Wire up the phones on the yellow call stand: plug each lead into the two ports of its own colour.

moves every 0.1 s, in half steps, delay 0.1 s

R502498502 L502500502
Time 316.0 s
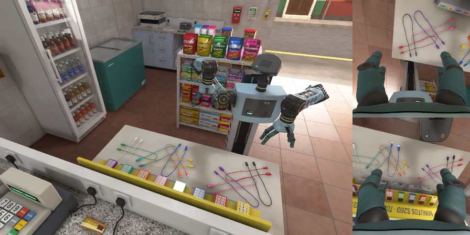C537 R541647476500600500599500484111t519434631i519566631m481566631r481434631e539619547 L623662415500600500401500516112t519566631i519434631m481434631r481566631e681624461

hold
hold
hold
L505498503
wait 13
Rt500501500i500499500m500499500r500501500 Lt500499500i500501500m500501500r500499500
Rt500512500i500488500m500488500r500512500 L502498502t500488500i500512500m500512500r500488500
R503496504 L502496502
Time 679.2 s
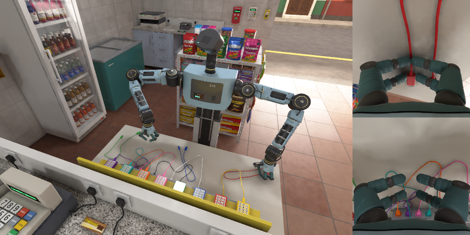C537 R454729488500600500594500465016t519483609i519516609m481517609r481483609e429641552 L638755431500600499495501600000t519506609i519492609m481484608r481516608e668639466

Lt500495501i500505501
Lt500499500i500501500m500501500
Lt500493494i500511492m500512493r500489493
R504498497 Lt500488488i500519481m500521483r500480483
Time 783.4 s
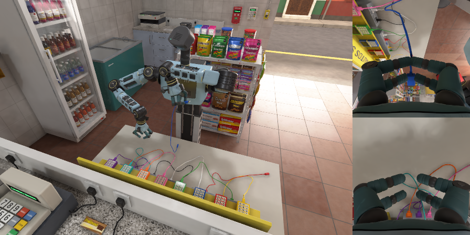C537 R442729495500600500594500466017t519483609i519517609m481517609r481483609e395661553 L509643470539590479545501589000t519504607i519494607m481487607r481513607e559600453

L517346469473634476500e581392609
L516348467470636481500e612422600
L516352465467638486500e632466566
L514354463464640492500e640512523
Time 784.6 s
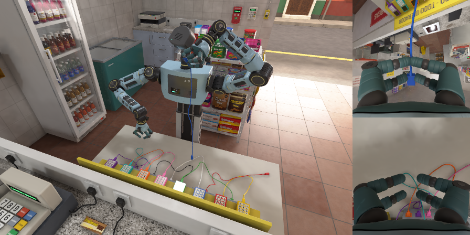C537 R442729495500600500594500466017t519483609i519517609m481517609r481483609e395661553 L511581453434558452559500419000t519504607i519494607m481487607r481513607e604597466

hold
hold
hold
hold
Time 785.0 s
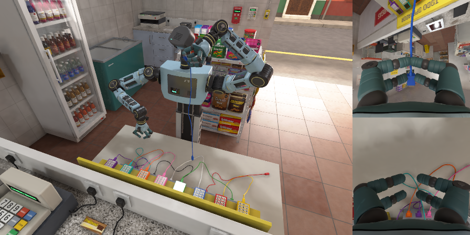C537 R442729495500600500594500466017t519483609i519517609m481517609r481483609e395661553 L510580453432557454556500417000t519504607i519494607m481487607r481513607e605598465

hold
L502500502
L503502504
hold
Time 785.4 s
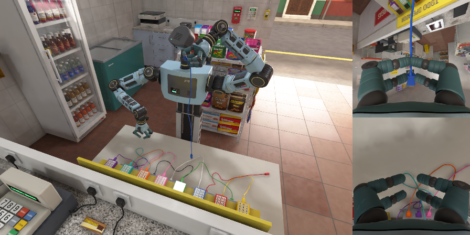C537 R442729495500600500594500466017t519483609i519517609m481517609r481483609e395661553 L510580453432557454556500417000t519504607i519494607m481487607r481513607e605599465

hold
hold
L502498502
hold
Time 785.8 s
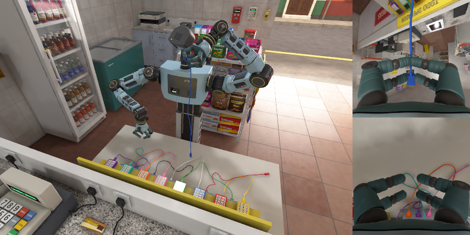C537 R442729495500600500594500466017t519483609i519517609m481517609r481483609e395661553 L511581453432557454556500417000t519504607i519494607m481487607r481513607e605599465

hold
hold
hold
hold
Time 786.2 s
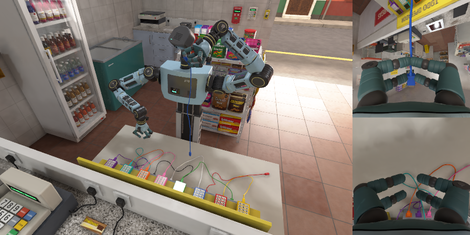C537 R442729495500600500594500466017t519483609i519517609m481517609r481483609e395661553 L511580453432557454556500417000t519504607i519494607m481487607r481513607e605599465

hold
hold
hold
hold
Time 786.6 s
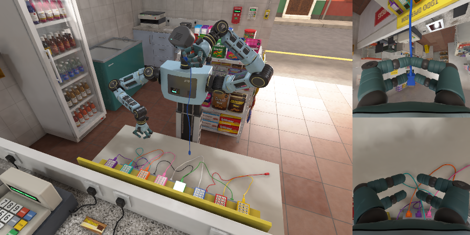C537 R442729495500600500594500466017t519483609i519517609m481517609r481483609e395661553 L511580453432557454556500417000t519504607i519494607m481487607r481513607e605599465

hold
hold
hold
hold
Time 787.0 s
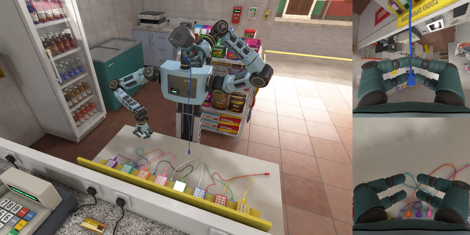C537 R442729495500600500594500466017t519483609i519517609m481517609r481483609e395661553 L511580453432557454556500417000t519504607i519494607m481487607r481513607e605599465

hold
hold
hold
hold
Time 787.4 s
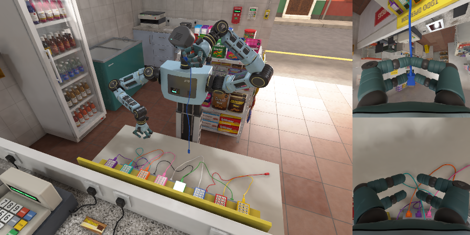C537 R442729495500600500594500466017t519483609i519517609m481517609r481483609e395661553 L511580453432557454556500417000t519504607i519494607m481487607r481513607e605599465

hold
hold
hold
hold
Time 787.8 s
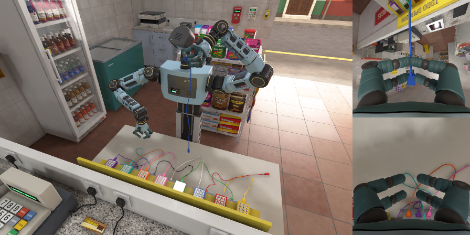C537 R442729495500600500594500466017t519483609i519517609m481517609r481483609e395661553 L511580453432557454556500417000t519504607i519494607m481487607r481513607e605599465

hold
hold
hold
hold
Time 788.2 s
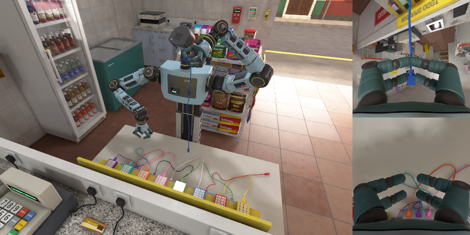C537 R442729495500600500594500466017t519483609i519517609m481517609r481483609e395661553 L511580453432557454556500417000t519504607i519494607m481487607r481513607e605599465

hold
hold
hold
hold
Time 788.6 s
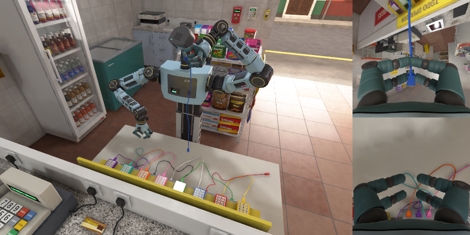C537 R442729495500600500594500466017t519483609i519517609m481517609r481483609e395661553 L511580453432557454556500417000t519504607i519494607m481487607r481513607e605599465

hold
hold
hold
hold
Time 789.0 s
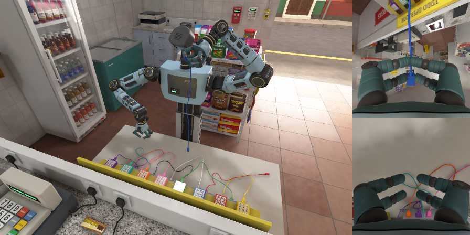C537 R442729495500600500594500466017t519483609i519517609m481517609r481483609e395661553 L511580453432557454556500417000t519504607i519494607m481487607r481513607e605599465

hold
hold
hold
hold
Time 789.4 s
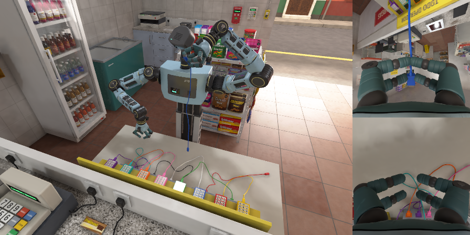C537 R442729495500600500594500466017t519483609i519517609m481517609r481483609e395661553 L511580453432557454556500417000t519504607i519494607m481487607r481513607e605599465

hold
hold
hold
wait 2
L552506497500498498500
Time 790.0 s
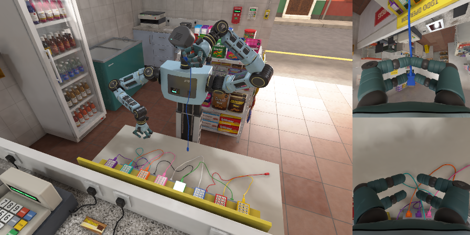C537 R442729495500600500594500466017t519483609i519517609m481517609r481483609e395661553 L511580453432557454556500417000t519504607i519494607m481487607r481513607e605599465

L602512492e570550526
L646518486500496500500
L664522485500494500500
L666522484
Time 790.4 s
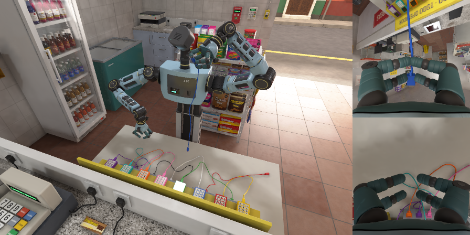C537 R442729495500600500594500466017t519483609i519517609m481517609r481483609e395661553 L526582451432556453557500418000t519504607i519494607m481487607r481513607e617608470

L664522485502494498500
L660522485502494498500
L660522485502492498500
L660522485500492498500
